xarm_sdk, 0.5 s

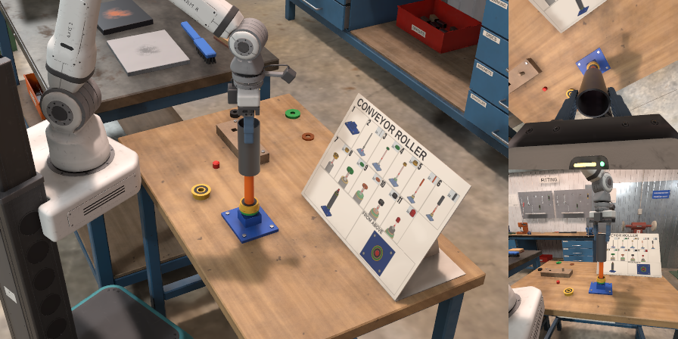R 253 -389 1072, 0 0 -100, -75 -67 0, 50. Camera -757 -1294 1943, 61 54 -59, 66 -75 0
arm.set_servo_cartesian([252.8, -388.6, 1072.0, -179.9, 0.1, -48.2])
arm.set_gripper_position(389)

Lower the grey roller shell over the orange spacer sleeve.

arm.set_servo_cartesian([252.2, -388.0, 987.9, -179.9, 0.2, -48.2])
arm.set_gripper_position(312)
